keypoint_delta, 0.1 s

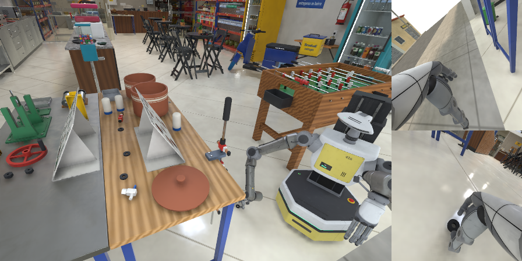R 424 1462 1082, -14 99 -10, -58 0 82, 28, tips 15 20 122, 16 82 124, 7 47 80, -11 44 71. L 687 767 470, 0 100 0, 70 0 72, 104, tips 9 10 133, 25 -112 135, 7 -113 135, -11 -113 131. Base. Camera 1481, 2 54 84, 100 -4 0

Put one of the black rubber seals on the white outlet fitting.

R500511500500500500500500500t500500500i500500500m500500500r500500499 L500500500500500500500500500 B500500500
